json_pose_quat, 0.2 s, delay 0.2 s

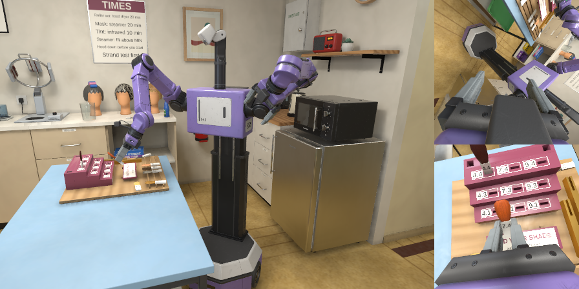R 524 -297 106, 38 -44 -81, -74 -67 2, 21. L 449 324 357, -39 -58 -72, -19 -71 67, 94. Base. Camera 1437 611 516, -88 -40 -27, -41 91 1
{"right": {"position": [0.524, -0.297, 0.106], "rotation": [0.133, 0.871, -0.384, 0.275], "gripper": 0.021}, "left": {"position": [0.449, 0.324, 0.357], "rotation": [0.342, 0.913, -0.162, -0.152], "gripper": 0.094}, "base": [0.000, 0.000, 0.000]}

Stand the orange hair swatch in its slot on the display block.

{"right": {"position": [0.569, -0.399, 0.134], "rotation": [0.238, 0.754, -0.343, 0.508], "gripper": 0.000}, "left": {"position": [0.450, 0.324, 0.357]}}
